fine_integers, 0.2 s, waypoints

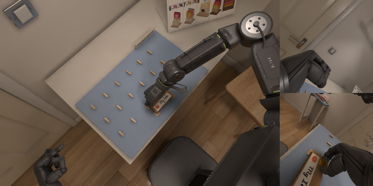R 445 -60 48, 0 -1 -100, 13 99 -1, 16, tips 13 24 104, 21 53 105, 6 52 105, -8 35 48, -18 34 44. L 504 289 340, 25 -97 1, -97 -25 1, 0, tips 18 -37 67, 15 -40 105, 5 -37 63, -8 -34 56, -19 -32 50. Camera 342 179 868, 20 -26 -94, -74 -67 3
44498,-6004,4847,2028,31331,-233,1649,1276,2371,10436,2062,5336,10505,577,5224,10526,-789,3453,4821,-1778,3389,4385,50390,28922,34045,13892,-10706,13928,0,1809,-3691,6742,1486,-3977,10452,481,-3694,6289,-818,-3372,5557,-1906,-3242,5000

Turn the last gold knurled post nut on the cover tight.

44415,-5874,4846,7569,30500,-123,172,1438,4077,9919,1899,4550,10250,492,4493,10223,-889,3543,4730,-1763,3432,4353,50459,28995,34014,13900,-10699,13923,0,1807,-3700,6740,1450,-3951,10451,505,-3668,6328,-804,-3325,5627,-1879,-3234,5071
